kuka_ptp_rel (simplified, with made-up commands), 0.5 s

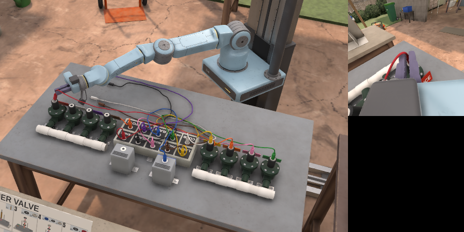R joints 12 88 70 22 -3 -8 -67, 983 -36 149, 100 3 -4, 3 -100 5, 6. Torso joints 476. Base. Camera 1264 1303 1268, -39 -60 -69, -85 52 3

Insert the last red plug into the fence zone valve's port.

PTP_REL {A1 -2.26, A2 2.70, A3 6.75, A4 -5.90, A5 -9.17, A6 3.48, A7 0.37}
GRIP(0.0)
